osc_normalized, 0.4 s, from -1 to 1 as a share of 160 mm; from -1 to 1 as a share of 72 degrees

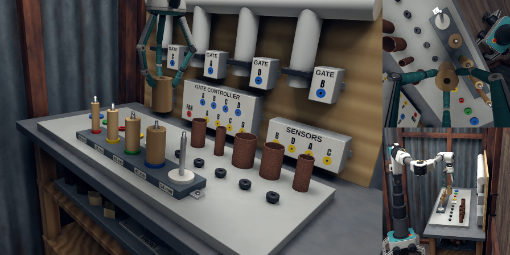R 433 -392 1065, 1 0 -100, -5 100 0, 43, tips 0 -27 199, 25 14 199, -24 15 199. Base. Camera -221 -640 1196, 91 24 -32, 28 -96 7

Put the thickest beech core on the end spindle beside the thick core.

[-0.421, -0.328, 0.055, 0.000, 0.000, 0.000, 0.68, 0.000, 0.000, 0.000, 0.000, 0.000, 0.000, 0.000, 0.000, 0.000, 0.000, 0.000, 0.000]
